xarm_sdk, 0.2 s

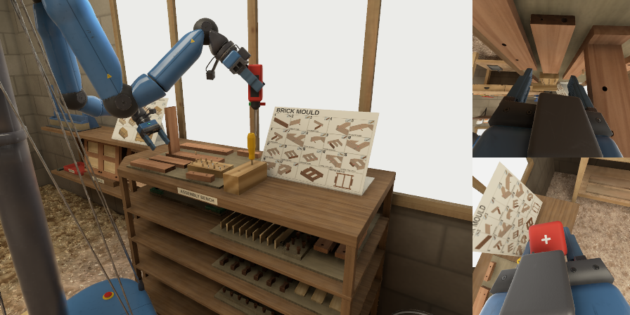R 577 -349 384, 54 -45 -71, -64 -77 0, 46. L 428 261 95, 31 -60 -73, 93 34 12, 73. Base. Camera 32 -1132 455, 48 82 -30, 86 -51 -3
right.set_servo_cartesian([576.7, -349.3, 384.3, 179.7, -44.4, -39.7])
right.set_gripper_position(417)
left.set_servo_cartesian([428.1, 260.7, 95.4, 171.0, 42.0, 104.1])
left.set_gripper_position(663)
base.move(0.0, 0.0, 0.0)

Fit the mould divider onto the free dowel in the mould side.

right.set_servo_cartesian([575.4, -348.9, 385.6, 179.7, -44.5, -39.7])
right.set_gripper_position(330)
left.set_servo_cartesian([426.9, 269.7, 73.1, 178.9, 45.1, 114.7])
base.move(0.1, 0.1, 0.0)
